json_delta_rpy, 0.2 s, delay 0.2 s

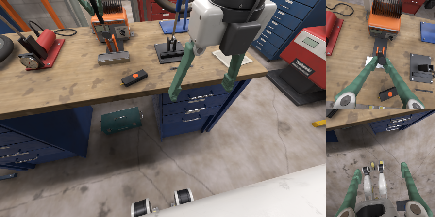R 404 -144 1044, 1 0 -100, 0 -100 0, 124. L 846 120 1089, 55 0 -83, 0 -100 0, 17. Camera 230 -14 1254, 55 -12 -83, -21 -98 0

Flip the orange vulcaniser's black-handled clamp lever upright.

{"right": {"position": {"x": 0.0, "y": -0.1, "z": 0.0}}, "left": {"position": {"x": -2.7, "y": -0.7, "z": -1.0}, "grip": 0.00}}
